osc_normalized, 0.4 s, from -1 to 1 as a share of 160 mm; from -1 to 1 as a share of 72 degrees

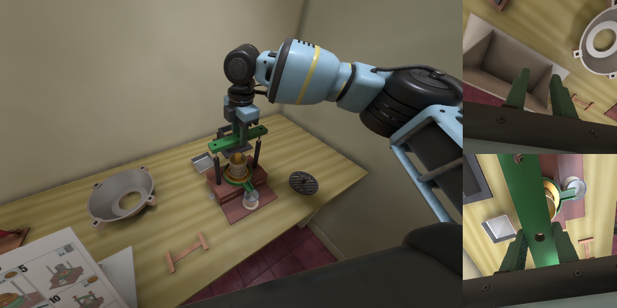R 558 -121 261, 0 0 -100, -95 -30 0, 34. L 390 460 311, 0 0 -100, 59 -81 0, 30. Base. Head -12 45. Camera 187 -17 571, 69 -15 -71, -21 -98 0

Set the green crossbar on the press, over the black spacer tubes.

[-0.002, 0.000, -0.061, 0.000, 0.000, 0.000, 0.53, 0.000, 0.000, 0.000, 0.000, 0.000, 0.000, 0.46, 0.000, 0.000, 0.000, 0.000, 0.000]
